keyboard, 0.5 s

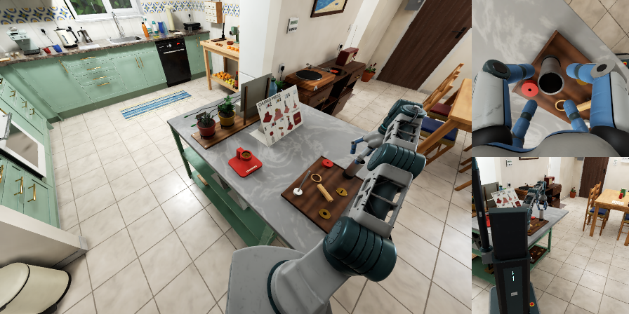R 635 578 530, 0 100 0, -82 0 -57, 75, tips 0 -47 157, 47 0 157, 0 47 157, -47 0 158. Base. Camera 753, 0 74 68, 100 0 0

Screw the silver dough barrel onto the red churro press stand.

> f47 s1 x17 thumb 0 7 0 index -6 0 0 middle 0 -5 0 ring 7 0 0
